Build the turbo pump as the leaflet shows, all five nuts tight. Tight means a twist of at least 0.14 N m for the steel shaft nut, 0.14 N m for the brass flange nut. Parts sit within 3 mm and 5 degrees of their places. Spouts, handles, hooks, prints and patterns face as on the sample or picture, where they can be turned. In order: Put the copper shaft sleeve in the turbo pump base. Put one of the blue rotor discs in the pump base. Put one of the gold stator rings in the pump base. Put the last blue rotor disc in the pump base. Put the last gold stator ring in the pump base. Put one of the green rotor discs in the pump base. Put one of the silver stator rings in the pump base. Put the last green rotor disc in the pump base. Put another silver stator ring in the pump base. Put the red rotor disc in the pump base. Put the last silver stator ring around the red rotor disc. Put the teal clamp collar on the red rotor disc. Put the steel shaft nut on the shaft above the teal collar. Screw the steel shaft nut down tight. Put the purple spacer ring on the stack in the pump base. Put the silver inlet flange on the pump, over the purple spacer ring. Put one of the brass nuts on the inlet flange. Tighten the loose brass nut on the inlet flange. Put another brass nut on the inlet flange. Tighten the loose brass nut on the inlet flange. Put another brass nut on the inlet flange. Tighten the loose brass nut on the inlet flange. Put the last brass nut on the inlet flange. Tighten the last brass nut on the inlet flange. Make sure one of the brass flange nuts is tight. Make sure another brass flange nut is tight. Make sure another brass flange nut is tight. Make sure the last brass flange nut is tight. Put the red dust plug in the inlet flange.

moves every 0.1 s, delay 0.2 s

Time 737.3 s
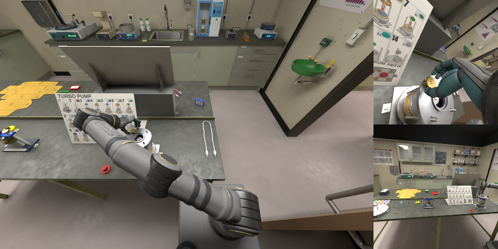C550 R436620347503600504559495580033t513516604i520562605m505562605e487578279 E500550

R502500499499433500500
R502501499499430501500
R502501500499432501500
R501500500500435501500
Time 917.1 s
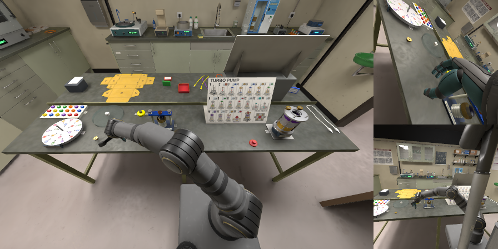C550 R417637348497600504446495584040t513513604i520566606m505565605e504567289 E500550

B502577501
B502576501
B502573501
B502570500
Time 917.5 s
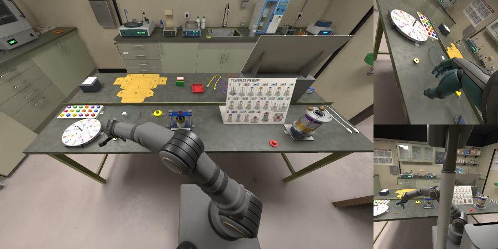C550 R417636348497600504446495584040t513513604i520566606m505565605e504566289 E500550

B502566500
B502563500
B502558501
B501554501
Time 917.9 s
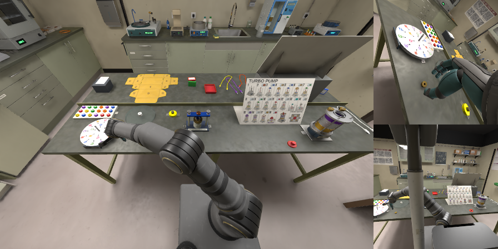C550 R417636348497600504446495584040t513513604i520566606m505565605e503566289 E500550

B501548500
B501543500
B501536500
B501530501
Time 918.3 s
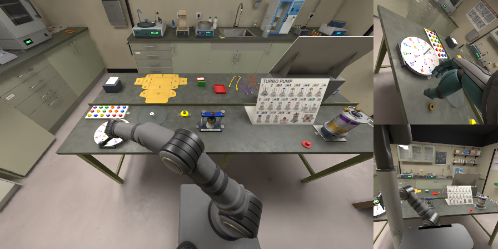C550 R417636348498600504446495584040t513513604i520566606m505565605e503566289 E500550

B501524500
B501518500
B500511500
hold
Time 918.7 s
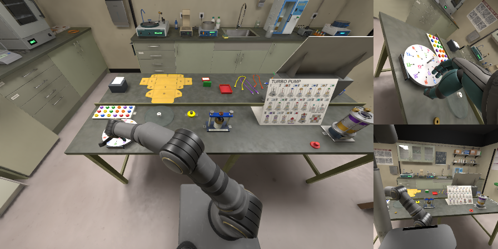C550 R417636348497600504446495584040t513513604i520566606m505565605e501566289 E500550

B500504500
B500509500
B500516500
B501523500
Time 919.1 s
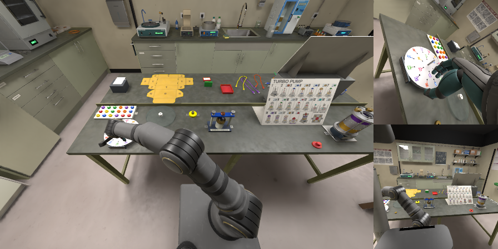C550 R417636348497600504446495584040t513513604i520566606m505565605e500566289 E500550

B501529500
B501535500
B501541500
B501546500
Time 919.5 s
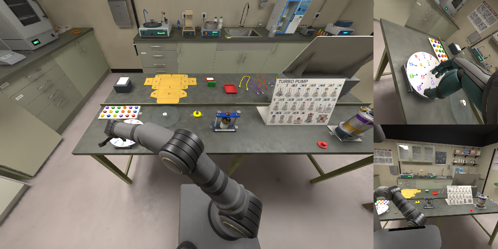C550 R416636348497600504446495584040t513513604i520566606m505565605e501567289 E500550

B501552500
B502557500
B502561500
B502565500
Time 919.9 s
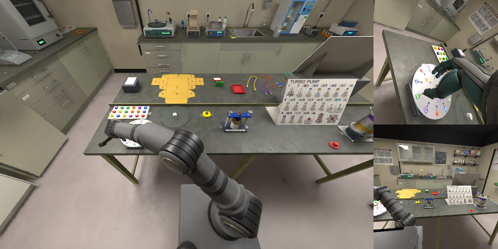C550 R416636348497600504446495584040t513513604i520566606m505565605e502567289 E500550

B502569500
B502572500
B502575500
B502577500
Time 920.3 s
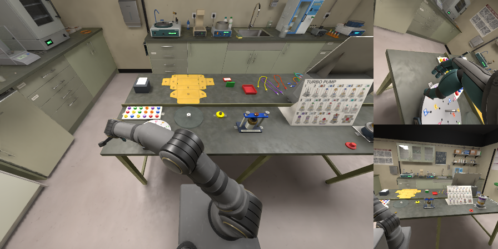C550 R416636348497600504446495584040t513513604i520566606m505565605e503567289 E500550

B502578500
B502579500
B502580499
R501499500 B502580499
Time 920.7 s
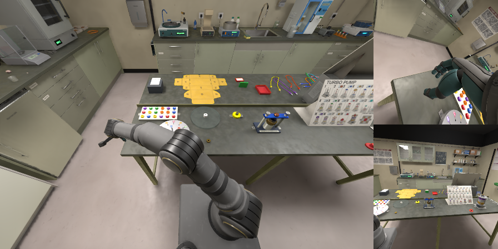C550 R417637348497600504446495584040t513513604i520566606m505565605e504567289 E500550

B502579500
B502578500
B502576500
B502574500
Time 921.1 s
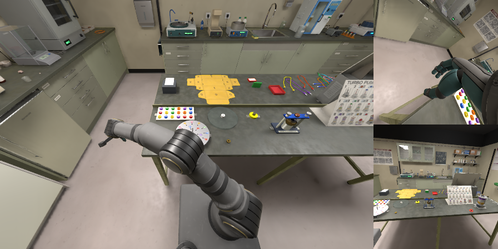C550 R417636348497600504446495584040t513513604i520566606m505565605e504566289 E500550

B502571500
B502568500
B502564500
B502560500
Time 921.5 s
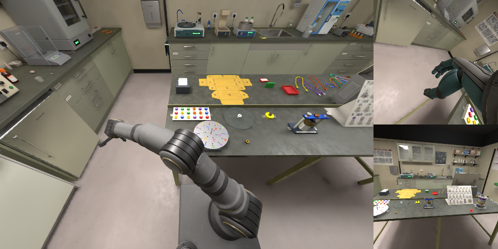C550 R417636348497600504446495584040t513513604i520566606m505565605e504566289 E500550

B501555500
B501550500
B501545500
B501539500
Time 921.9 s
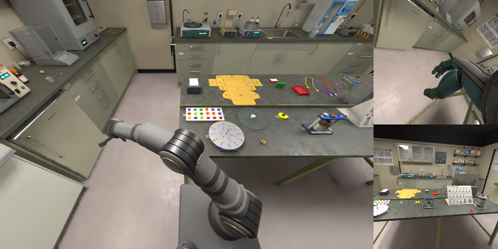C550 R417636348498600504446495584040t513513604i520566606m505565605e503566289 E500550

B501533500
B501527500
B501521500
B500514500
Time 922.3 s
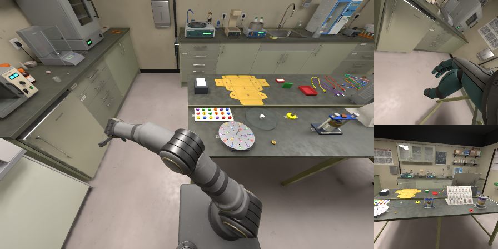C550 R417636348497600504446495584040t513513604i520566606m505565605e502566289 E500550

B500507500
hold
hold
hold
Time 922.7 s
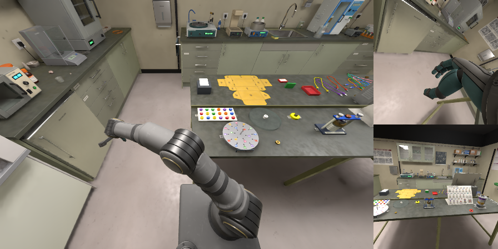C550 R417636348497600504446495584040t513513604i520566606m505565605e500566289 E500550

hold
hold
B500503496
B500508490
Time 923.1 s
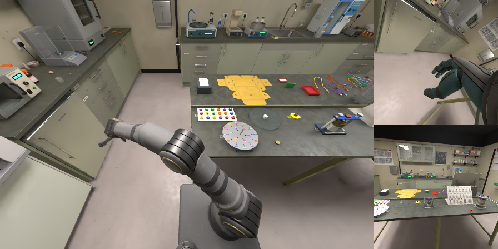C550 R417636348497600504446495584040t513513604i520566606m505565605e500566289 E500550

B500514482
B501519475
B501524468
B501529461
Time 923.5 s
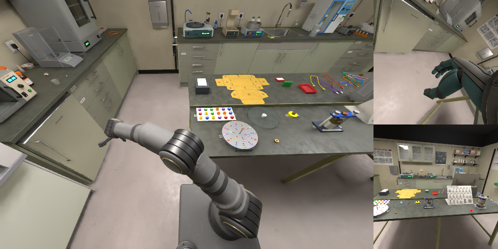C550 R416636348497600504446495584040t513513604i520566606m505565605e500567289 E500550

B502535454
B502539448
B503544442
B503548437
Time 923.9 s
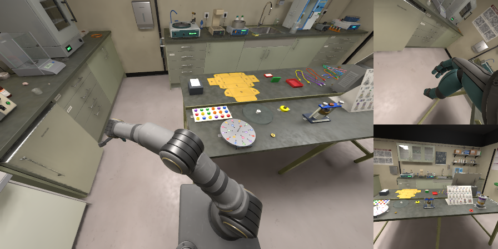C550 R416636348497600504446495584040t513513604i520566606m505565605e501567289 E500550

B504552431
B504555427
B505558422
B505561419
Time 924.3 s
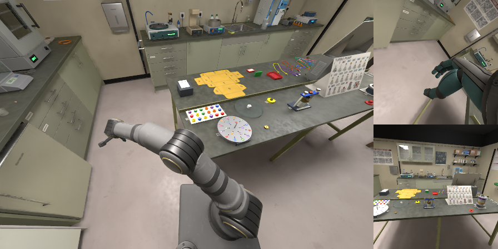C550 R417636348497600504446495584040t513513604i520566606m505565605e501566288 E500550

B506564415
B506566413
B506567411
B506568409
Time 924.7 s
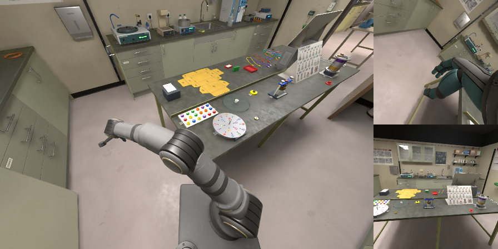C550 R417636348497600504446495584040t513513604i520566606m505565605e502567288 E500550

B507568408
B507569408
B506568409
B506568410
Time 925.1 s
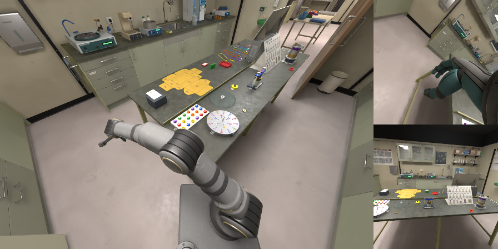C550 R417636348497600504446495584040t513513604i520566606m505565605e502566288 E500550

B506567411
B506565413
B506563416
B505561419
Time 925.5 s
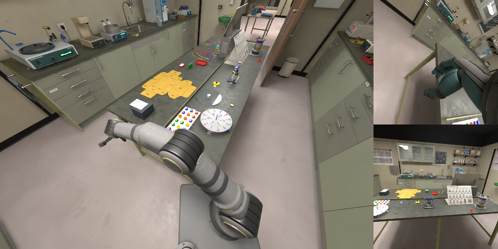C550 R417636348497600504446495584040t513513604i520566606m505565605e502566288 E500550

B504558423
B504554427
B504551433
B504547438
